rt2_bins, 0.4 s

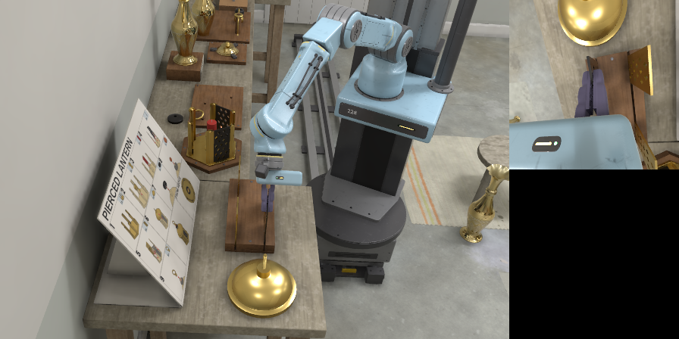R 820 -77 120, 56 25 -79, 41 -91 0, 2. Base. Camera 1686 245 986, -71 -30 -63, -43 90 6

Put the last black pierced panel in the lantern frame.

0 128 128 193 128 128 128 255 128 128 128
